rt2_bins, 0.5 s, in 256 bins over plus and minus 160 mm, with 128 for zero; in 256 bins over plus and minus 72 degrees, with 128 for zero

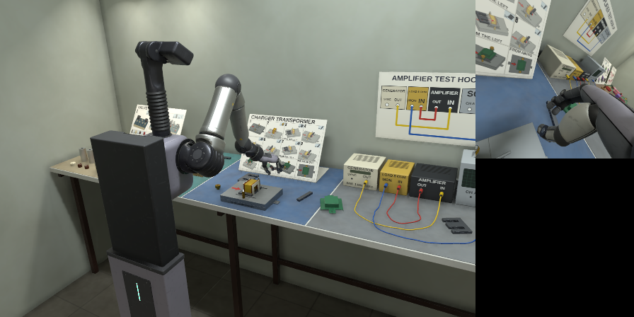R 510 -186 116, 29 -2 -96, 54 -82 18, 27, tips 13 20 104, 20 59 106, 5 59 105, -8 34 56. Base. Camera -895 -896 766, 79 50 -35, 51 -86 -6

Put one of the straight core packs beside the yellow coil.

0 133 89 112 136 128 94 166 128 128 128 128 128 128 128 128 128 128 128 128 128 128 128
